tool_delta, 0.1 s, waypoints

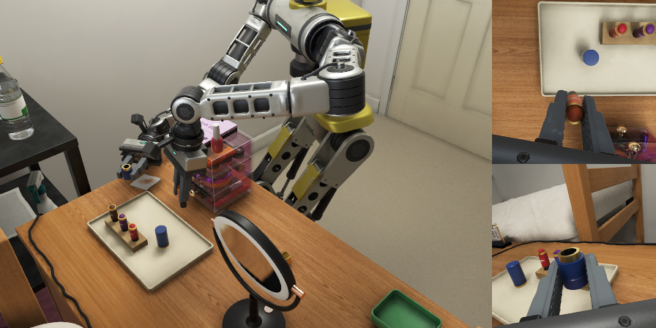R -311 703 896, -23 0 -97, -97 0 23, 25. L -150 636 742, -16 98 -9, -51 0 86, 17. Base. Camera 794, -1 60 80, 100 1 0

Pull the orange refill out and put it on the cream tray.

R500500500500500500475 L482471553500500500483 B500500500
